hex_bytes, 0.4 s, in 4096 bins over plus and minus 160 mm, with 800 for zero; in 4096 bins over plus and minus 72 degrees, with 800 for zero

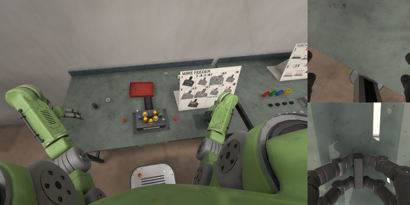R 390 791 349, 0 100 0, 13 0 -99, 8, tips 18 -12 146, 18 12 146, -18 11 146, -18 -12 146. L -473 620 254, 0 100 0, 80 0 61, 126, tips 18 74 147, 18 -74 147, -18 -74 147, -18 74 147. Base. Head -8 58. Camera 825, 0 85 53, 100 0 0

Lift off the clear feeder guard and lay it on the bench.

80B803820800800800FFF800800800800800800800800800800800800800800800800800800000800800800800800800800800800800800800800800800800800
